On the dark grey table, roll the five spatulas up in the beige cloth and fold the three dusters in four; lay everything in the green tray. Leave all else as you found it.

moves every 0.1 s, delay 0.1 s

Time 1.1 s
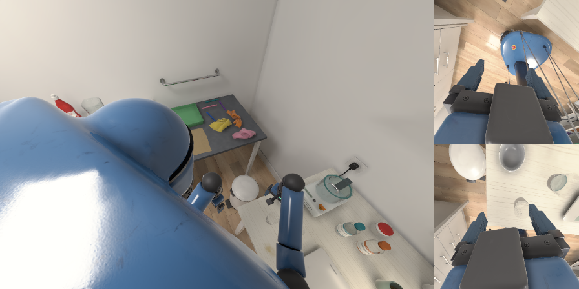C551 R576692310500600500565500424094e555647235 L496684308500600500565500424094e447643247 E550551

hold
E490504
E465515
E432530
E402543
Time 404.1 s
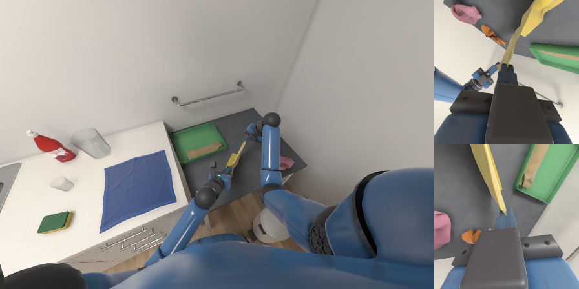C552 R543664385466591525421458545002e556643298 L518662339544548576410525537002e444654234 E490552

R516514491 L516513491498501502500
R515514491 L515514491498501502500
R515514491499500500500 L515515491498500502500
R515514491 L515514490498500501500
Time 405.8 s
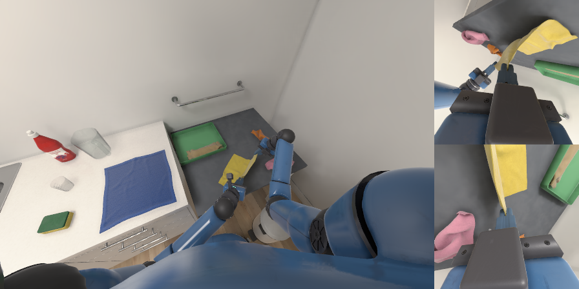C552 R560681375463590521422457545002e561648288 L532675330542555572409522536002e447655237 E490552

R495504502497499494500 L496506502493493495500
R494505503496498492500 L496508502491491493500
R493505503496498491500 L496509502490490493500
R493505503496498492500 L496509503490490493500
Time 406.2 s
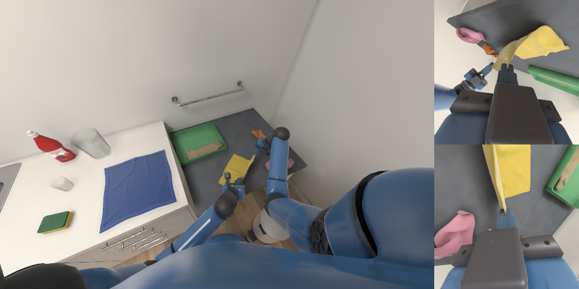C552 R558682376471594516417466545002e559647291 L531678331539559571408532524002e448655238 E490552

R494505503496499492500 L495509503491490493500
R493505503496499492500 L494509502491490492500
R491505504497499493500 L492507503491489492500
R491505505497500494500 L491506505491489492500
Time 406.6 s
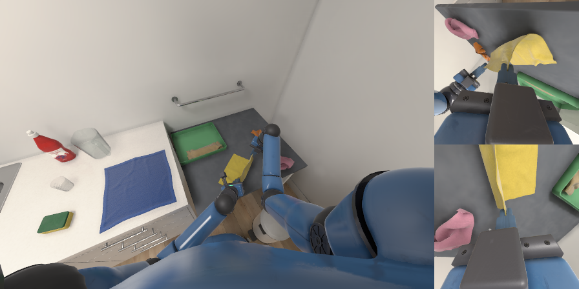C552 R555685377482598510413480545002e556645294 L529682332536565568411544504002e449654239 E490552

R491505505497500494500 L490506505492490492500
R490506505497500494500 L490506505492490493500
R490506505497500494500 L490506505491490493500
R490505505497500494500 L490505505491489492500
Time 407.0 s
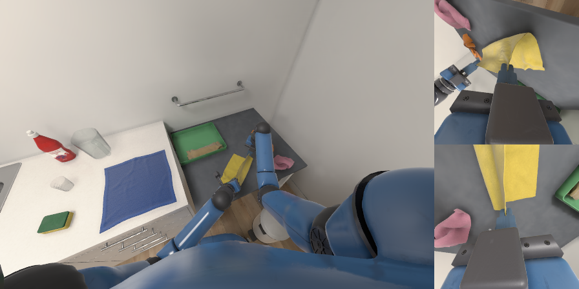C552 R551688379491600505412490546002e553644298 L525685334533569564417554484002e450654240 E490552

R490505505497500494500 L490506505492489492500
R490506505497500494500 L490508505492489492500
R489509505497500494500 L489510505492489493500
R488511506497500494500 L488512506492489494500
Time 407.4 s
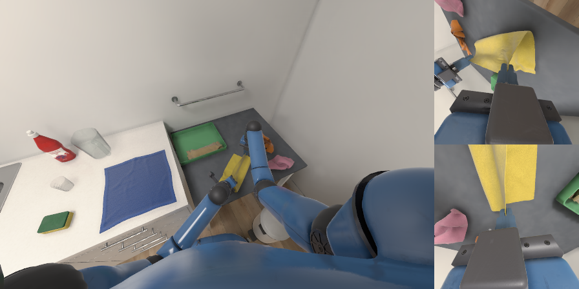C552 R547690382501600500411501546002e550641303 L520688337531573560429560464002e450654241 E490552

R489511506498500495500 L488513506491489494500
R489511506498500495500 L488513506491488494500
R488512506497500495500 L489513506492488494500
R488512506497500495500 L489514506493489494500
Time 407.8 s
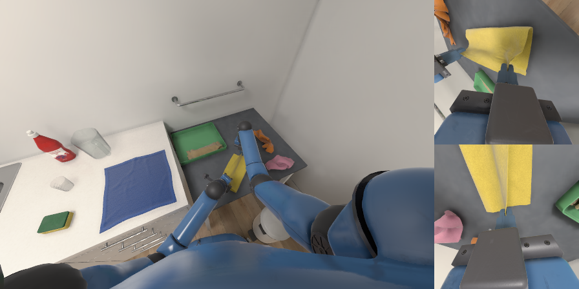C552 R541696384509600496412510546002e546637307 L515694339528578555443560444002e451654243 E490552

R488514506498500495500 L488516505494490495500
R489515506498500495500 L489517505495492495500
R491513505499500496500 L490515504496494497500
R494509503499500498500 L493510503497495498500
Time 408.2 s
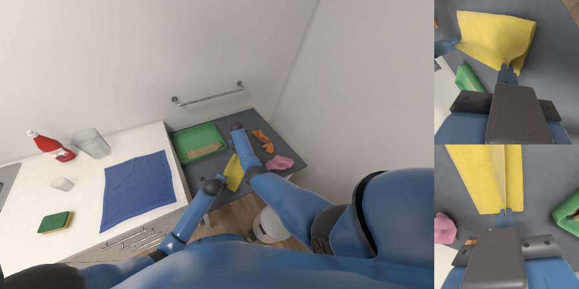C552 R536702387517598491413519545002e541631315 L510701342527581552457558431002e451654244 E490552

R497504501 L497505501498497499500
hold
hold
R500499500500500499500
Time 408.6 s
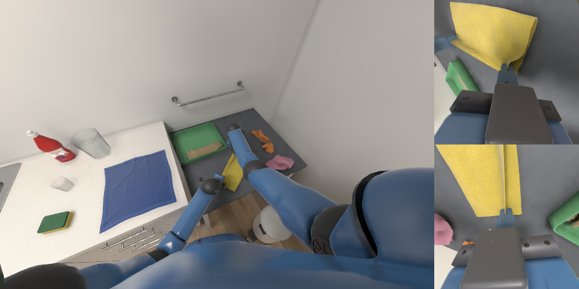C552 R535704388518598490413521545002e539628317 L508704343526582551462557427002e451654245 E490552

hold
hold
R500500500500500500514 L499500500500500500514
hold
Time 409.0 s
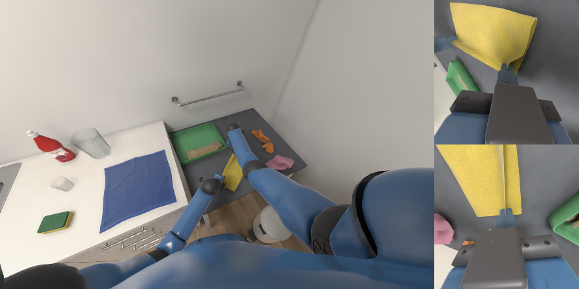C552 R534704388519598490413521545002e539628317 L508704343526582551462557427002e451654245 E490552

hold
hold
hold
hold
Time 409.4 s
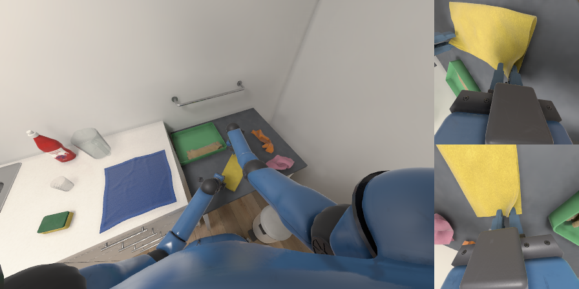C552 R535704388519598490413521545016e539628318 L508704343526582551462557427016e451654245 E490552

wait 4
R497499501 L499497498
R494499503 L498494495
R490499505 L497492491
R488498506 L495490489
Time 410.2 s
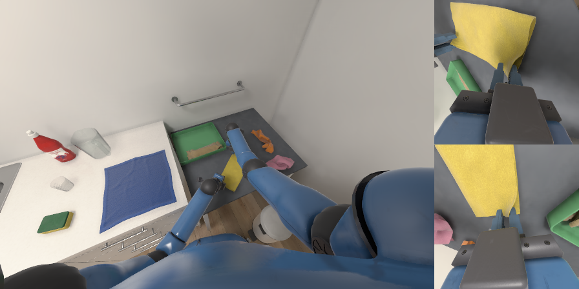C552 R533704389519598490413521545016e538627319 L508703342526582551462557427016e451654244 E490552

R489495505 L495488490
R492492504 L496486492
R496490502 L496486492
R498488501 L497485493
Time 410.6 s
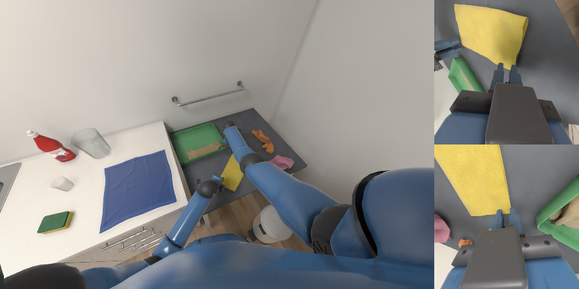C552 R529702391519598490413521545016e536622322 L506698338526582551462557427016e448654240 E490552

R498488500 L497485493
R498488501 L496486493
R499491500 L497489495
R499494500 L498492497
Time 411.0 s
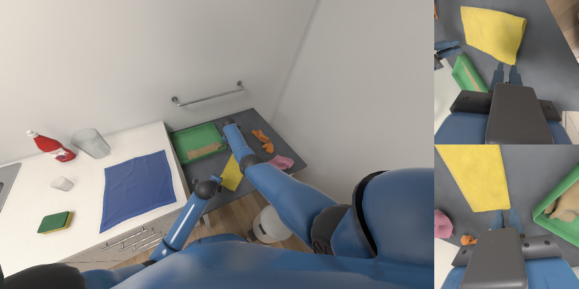C552 R528697392519598491413521545016e535623321 L504691334526582551462557427016e447655238 E490552

R500497500 L499496498
R500498501 L500499499
hold
hold
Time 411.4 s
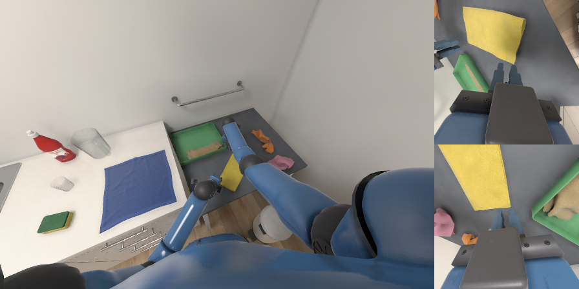C552 R527695392519598490413521545016e535624321 L504689333526582551462557427016e446655237 E490552

R500499497501503500540 L497494502500497497500
R501498495501506501540 L494488504500494494500
R501498492501510501540 L491482505501491492500
R501497491502514501540 L489478507501488490500
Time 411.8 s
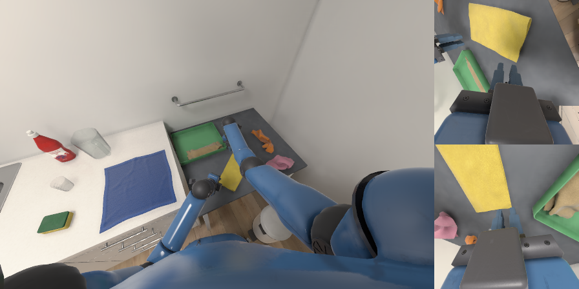C552 R528695390517598490416520551023e536625319 L502686335528580552470559425016e446655236 E490552

R501497490502515500540 L487475508501487489500
R501498490502515500540 L487474508501487489500
R501498490502515501527 L487475508501487489500
R501497490502515501500 L487475509501487489500
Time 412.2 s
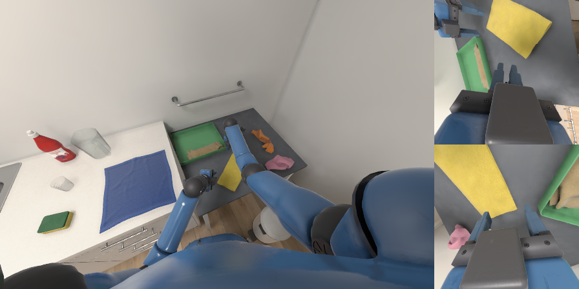C552 R528694386515598490430517569081e538630315 L496675338530575559495563423016e445655235 E490552

R501497490502514501500 L487475509501487489500
R501497490502514501500 L486475508501487489500
R501497490502515501500 L486475508501487489500
R501497490502515501500 L486475508502487489500
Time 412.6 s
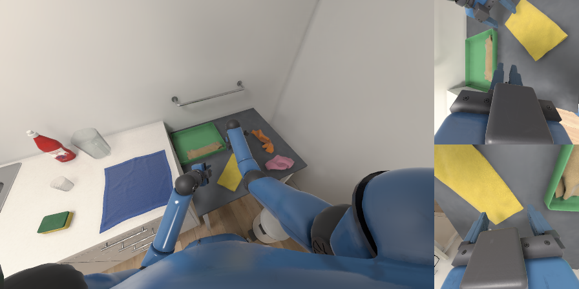C552 R528693382511599491447514584086e539635310 L490664342530569566522563425016e445655235 E490552

R501498490502515500500 L487475508502487488500
R501497490502515500500 L486475508501487488500
R501497490502514501500 L486475508501488489500
R502498490502514501500 L486476508501488489500
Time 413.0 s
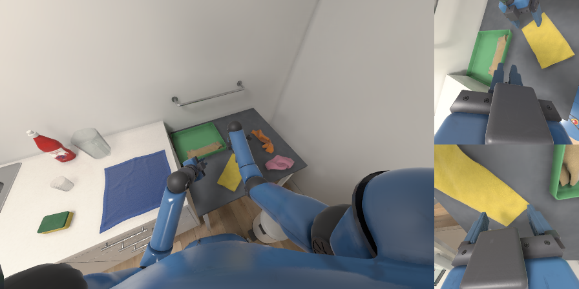C552 R529691377508599492468510594086e541639305 L484652346528562573547558433016e446655236 E490552

R500501490502515501500 L483481508501487489500
R499504488501515501500 L479486509501487489500
R499504488501515501500 L477487509501487489500
R499504488502515501500 L477487508501487489500
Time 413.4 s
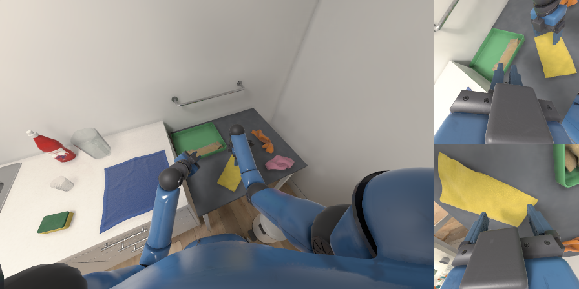C552 R529692372505600493490507599086e542642299 L476645349523557579568549445016e446655238 E490552

R499505488502515501500 L477488508501487489500
R498505487502515501500 L477488508501487489500
R499504487502515500500 L477488508501487489500
R499504488502515500500 L477488508501487489500
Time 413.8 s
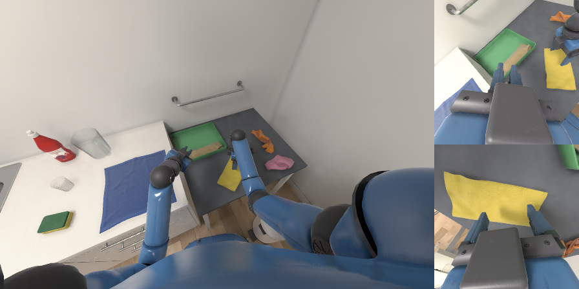C552 R528694367502600496513504599086e544646293 L465639353517552584585536461016e446655239 E490552

R499505489502515501500 L477488508501487489500
R499505488502515501500 L477488507501487489500
R499504488502515501500 L477488507501487489500
R499505488502514501500 L477488508501487489500
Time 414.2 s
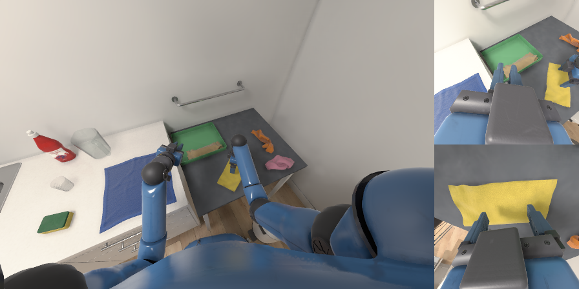C552 R528696362500600499536501593086e545649286 L455634356508549587596520479016e446654242 E490552

R499511493501508500500 L477487507501487489500
R499515498 L478486506501487489500
R500514500500500500500 L482489505501489491500
R500510500 L488492503501493494500
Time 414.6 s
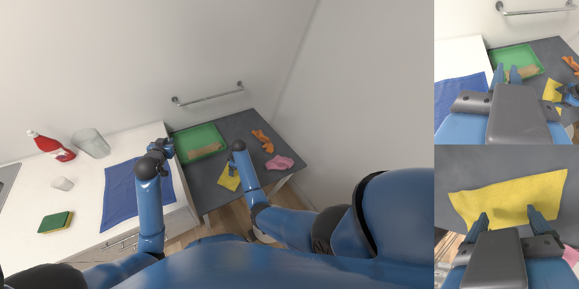C552 R528701359500600500545500589086e546650282 L445628360499547588600504499016e446654247 E490552

R500505500 L494496501500496497500
hold
hold
hold
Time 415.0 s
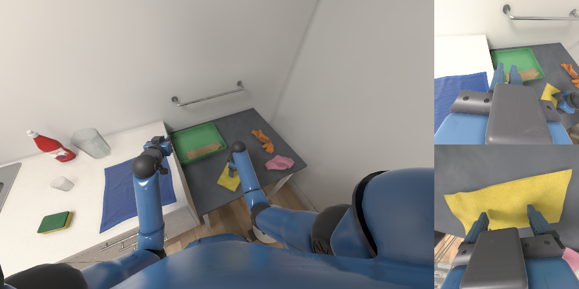C552 R528704359500600500545500589086e546650281 L443627360497547588600500504016e446654249 E490552

hold
R500504500
R500509500500501500500
R500507500
hold
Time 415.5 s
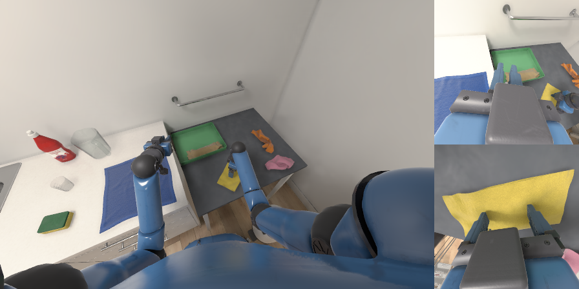C552 R528705359500600500546500589086e546650281 L443627360497547588600500504016e446654249 E490552

hold
hold
R500501500
R500502500
R500503500
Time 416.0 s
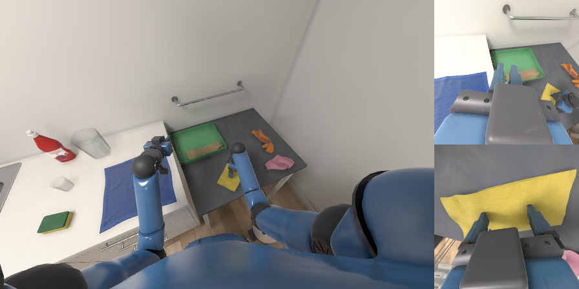C552 R528706359500600500546500589086e546650281 L443627360497547588600500504016e446654249 E490552

hold
R500501499
R500502499
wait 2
R501502500500500500497
hold
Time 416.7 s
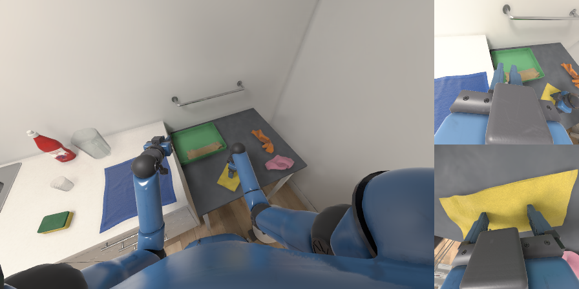C552 R527707360500600500546500589086e546650282 L443627360497547588600500504016e446654249 E490552

R500503500
R500503500500500500509
R501503499500500500497
hold
hold
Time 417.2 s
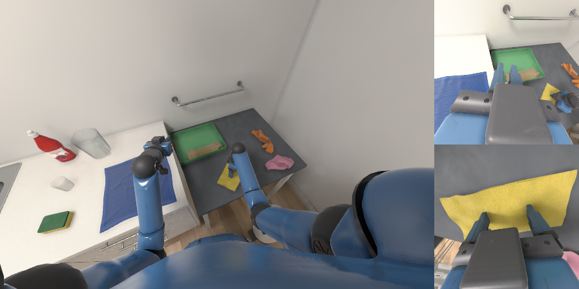C552 R528707360500600500546500589083e546650282 L443627360497547588600500504016e446654250 E490552

R500503499500500500496
R500503499500500500497
R500503500500500500497
hold
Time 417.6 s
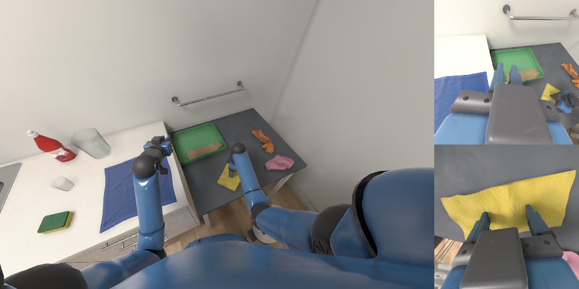C552 R528707360499600500546500589079e546650282 L443627360497547588600500504016e446654250 E490552

hold
hold
R501503499500500500497
hold
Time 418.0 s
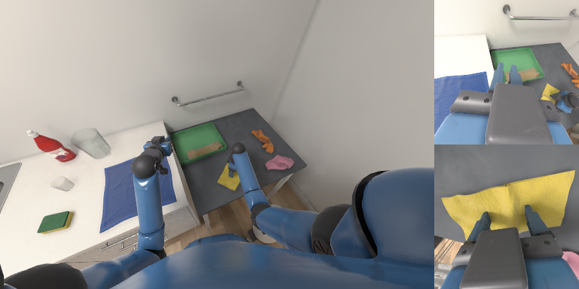C552 R527707360499600500546500589076e546650282 L443627360497547588600500504016e446654250 E490552

R501503500500500500497
hold
R500503499500500499497
hold
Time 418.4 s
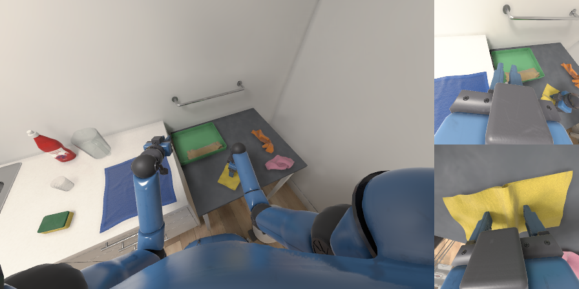C552 R528707360499600500546500589071e546650282 L443627360497547588600500504016e446654250 E490552

R501504500500500500497
hold
R501503500500500500497
hold
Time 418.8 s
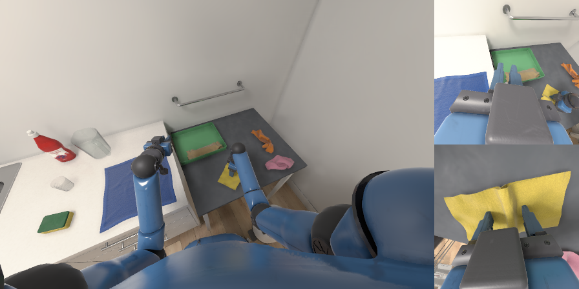C552 R528707360500600500546500589065e546650282 L443627360497547588600500504016e446654250 E490552

R500504500500500500497
hold
R500503499500500500497
hold
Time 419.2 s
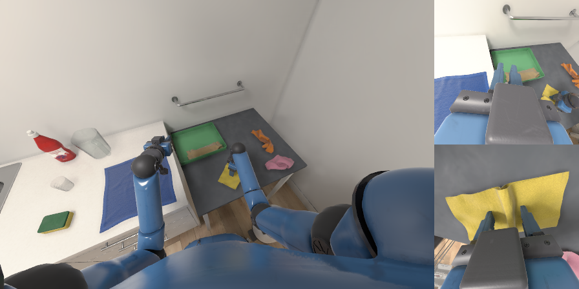C552 R527707360499600500546500589059e546650282 L443627360497547588600500504016e446654250 E490552

R501503499500500500497
hold
R500503499500500499497
hold
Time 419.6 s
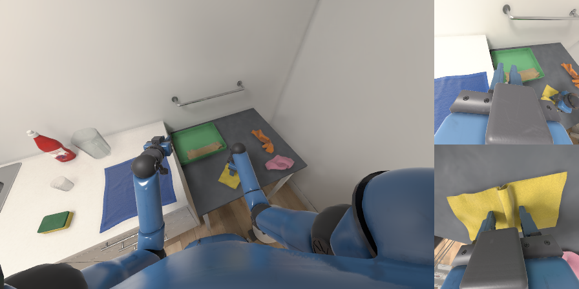C552 R528707360499600501546500589053e546650281 L443627360497547588600500504016e446654249 E490552

R501503500500500500497
hold
R500504500500500500497
hold
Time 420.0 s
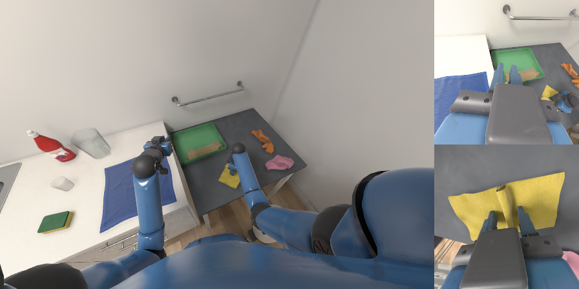C552 R528707360500600501546500589047e546650282 L443627360497547588600500504016e446654250 E490552

R501503500500500500497
hold
R500503500500500500497
hold
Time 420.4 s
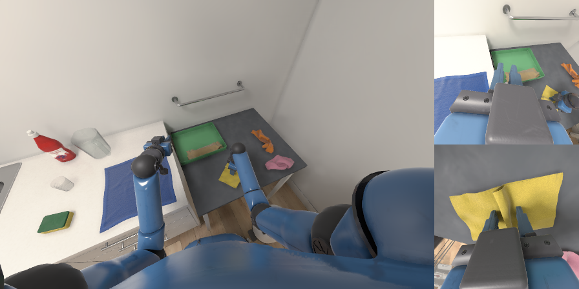C552 R528707360499600500546500589042e546650282 L443627360497547588600500504016e446654250 E490552

R500503499500500500497
hold
R501504499500500500497
hold
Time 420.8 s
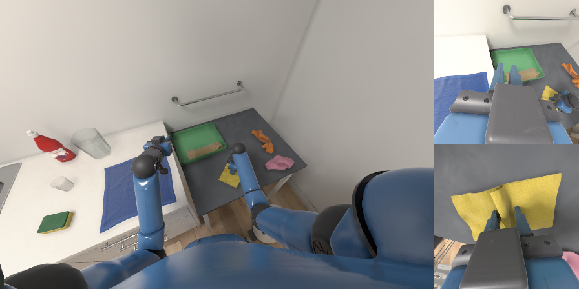C552 R527707360499600501546500589036e546650282 L443627360497547588600500504016e446654250 E490552

R500503500499500500497
hold
R501504500500500500497
hold
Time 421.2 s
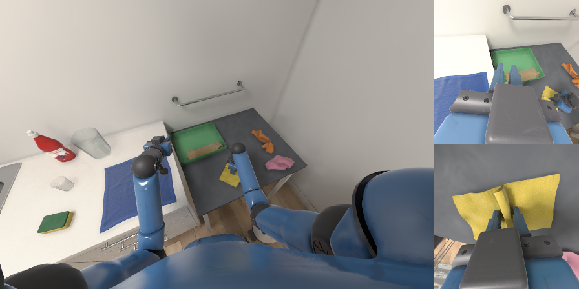C552 R527707360499600500546500589030e546650282 L443627360497547588600500504016e446654250 E490552

R501504499500500500497
hold
R500503499500500499497
hold
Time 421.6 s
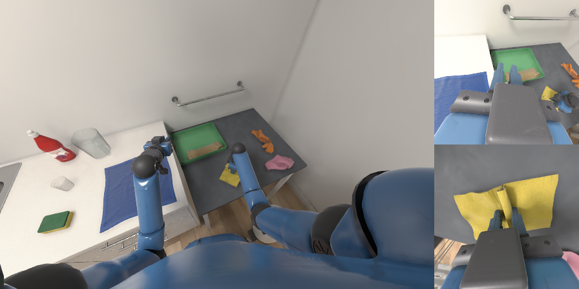C552 R528707360499600501546500589025e546650282 L443627360497547588600500504016e446654250 E490552

R501504499500500500497
hold
R501504499499500500497
hold
